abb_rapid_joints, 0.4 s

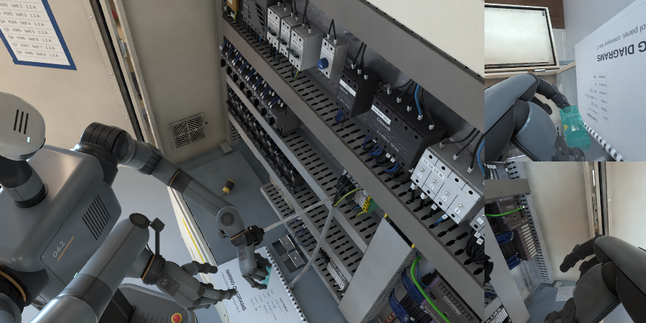R joints 123 51 -99 138 -132 87 -3, 454 0 1156, 59 50 -64, 73 -66 17, 40, tips 16 8 123, 27 85 125, 6 44 75, -13 41 67. L joints -9 35 -18 93 -93 25 54, 519 191 811, 76 7 -65, -14 99 -6, 34, tips 16 -11 124, 27 -80 125, 6 -44 63, -13 -42 57. Torso joints 716. Camera 615 -295 1974, -20 61 -77, 95 30 -2
T_ROB_R: MoveAbsJ [122.5,51.4,-98.9,138.4,-131.7,86.7,-3.3], vmax, fine, tool0;
T_ROB_R: g_MoveTo 39.7;
T_ROB_R: Set_thumb [16.4,8.0,123.4];
T_ROB_R: Set_index [27.0,84.5,125.0];
T_ROB_R: Set_middle [5.6,43.9,74.9];
T_ROB_R: Set_ring [-13.1,40.7,66.5];
T_ROB_L: MoveAbsJ [-9.4,35.1,-17.8,92.8,-92.6,25.4,54.1], vmax, fine, tool0;
T_ROB_L: g_MoveTo 34.2;
T_ROB_L: Set_thumb [16.4,-11.4,123.6];
T_ROB_L: Set_index [26.6,-80.0,124.8];
T_ROB_L: Set_middle [5.6,-44.2,63.3];
T_ROB_L: Set_ring [-13.5,-42.3,56.9];
Set_torso [715.6];

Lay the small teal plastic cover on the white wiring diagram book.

T_ROB_R: g_MoveTo 40.1;
T_ROB_R: Set_thumb [16.5,7.7,123.4];
T_ROB_R: Set_index [26.5,84.8,125.0];
T_ROB_R: Set_middle [5.6,44.0,74.5];
T_ROB_R: Set_ring [-13.2,40.6,66.6];
T_ROB_L: MoveAbsJ [-8.5,28.8,-19.0,84.4,-86.8,25.2,40.7], vmax, fine, tool0;
T_ROB_L: g_MoveTo 19.6;
T_ROB_L: Set_thumb [18.8,-25.5,122.5];
T_ROB_L: Set_index [25.6,-67.2,123.1];
T_ROB_L: Set_middle [5.6,-44.2,63.2];
T_ROB_L: Set_ring [-13.4,-42.3,56.9];
